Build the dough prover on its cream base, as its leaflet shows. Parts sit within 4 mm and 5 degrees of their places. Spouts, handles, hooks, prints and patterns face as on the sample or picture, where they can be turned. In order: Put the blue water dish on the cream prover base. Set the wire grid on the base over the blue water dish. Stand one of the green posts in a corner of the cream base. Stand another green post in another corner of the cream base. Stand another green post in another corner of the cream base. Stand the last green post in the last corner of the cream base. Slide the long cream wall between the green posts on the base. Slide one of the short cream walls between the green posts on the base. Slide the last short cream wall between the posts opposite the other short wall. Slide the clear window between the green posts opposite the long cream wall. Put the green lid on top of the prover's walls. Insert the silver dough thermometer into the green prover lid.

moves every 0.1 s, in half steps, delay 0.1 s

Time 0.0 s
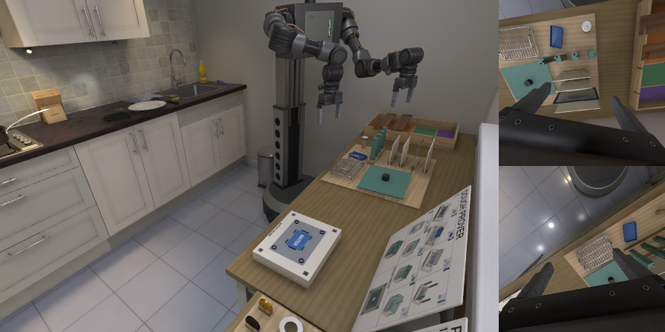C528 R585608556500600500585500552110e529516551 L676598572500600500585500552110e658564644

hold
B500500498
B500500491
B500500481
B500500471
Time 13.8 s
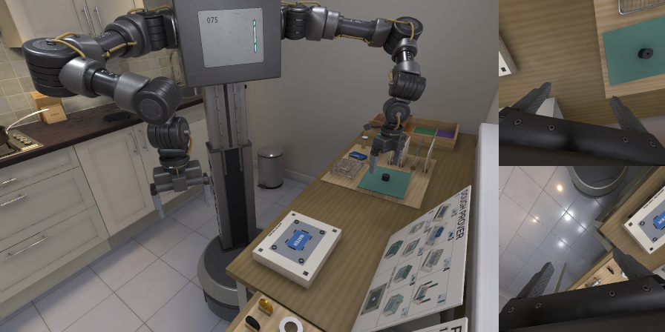C528 R451608391500600500594500533110e398516398 L614625468500600500588500547110e631519516

R506498502 B500500558
R507498503 B500500558
L501500503 B500500549
B500500531
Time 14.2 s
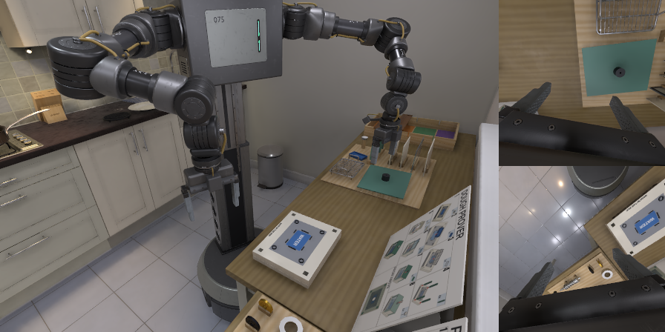C528 R474608390500600500588500547110e420516388 L623626492500600500580500560110e631518542

R493502497
R491502496 L494498493
L496498494
hold
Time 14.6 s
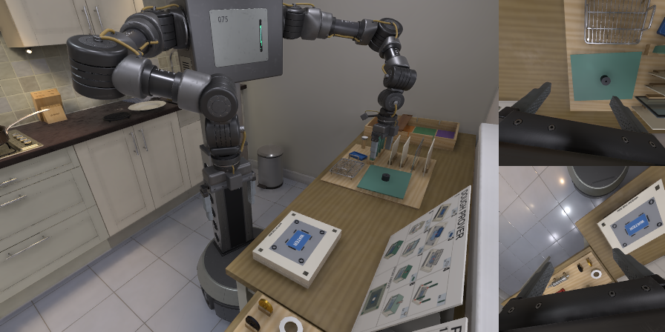C528 R478608390500600500586500551110e422516387 L623625497500600500578500563110e630519545

hold
hold
hold
hold
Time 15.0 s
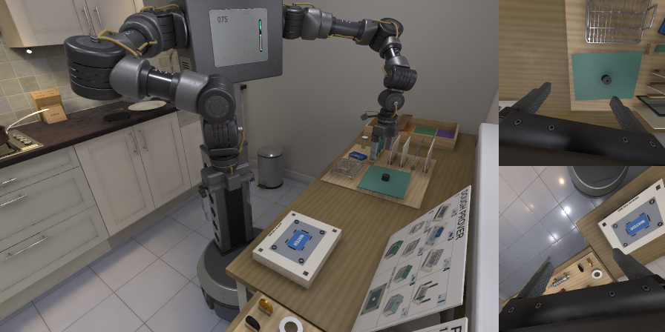C528 R478608390500600500586500550110e422516387 L624625497500600500578500563110e630519544

hold
hold
hold
L502500512500500500468
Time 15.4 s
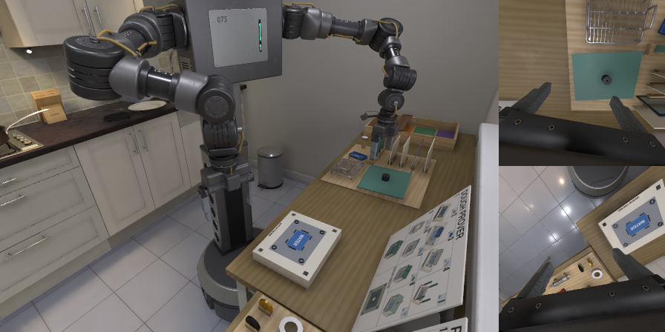C528 R478608390500600500586500550110e422516387 L623625496500600500578500563110e630519544

L503498528
L505494554
L508490577500502500500
L511490601
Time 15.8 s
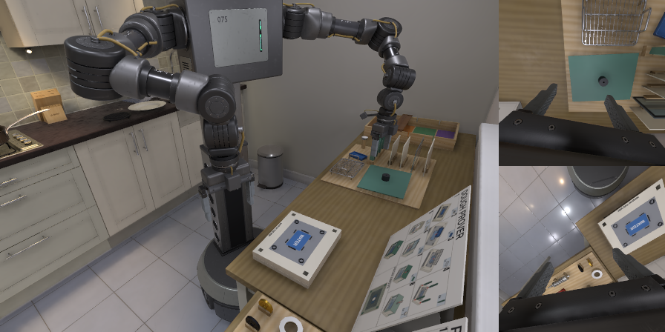C528 R478608390500600500586500550110e422516387 L624625503500600500578500563078e630517553

L512490614500502500500
L513494621500502500500
L513500621
L512508618500502500500
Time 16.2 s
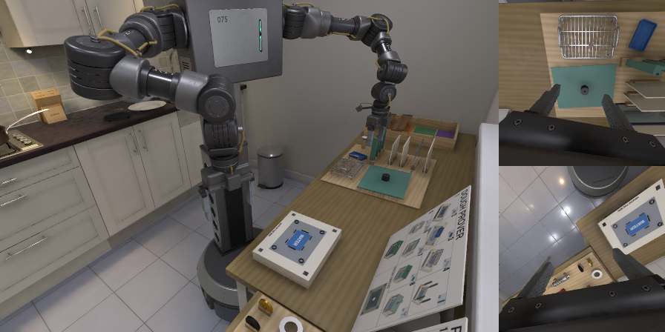C528 R478608390500600500586500550110e422516387 L627623524500600500579500561078e627513573

L511516620500502500500
L513524617500504500500
L513532617
L512538614
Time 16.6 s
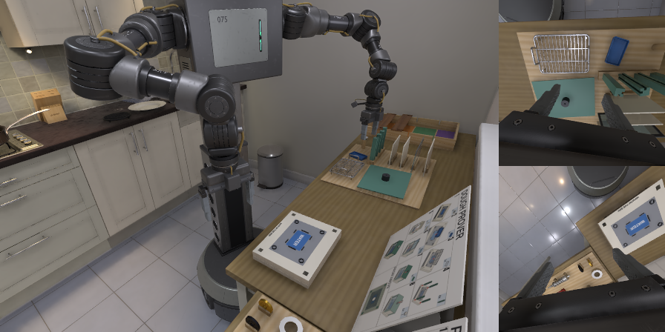C528 R478608390500600500586500550110e422516387 L630627547500600500580500560078e622509587

L513544612500502500500
L511548605
L510552593
L508562569
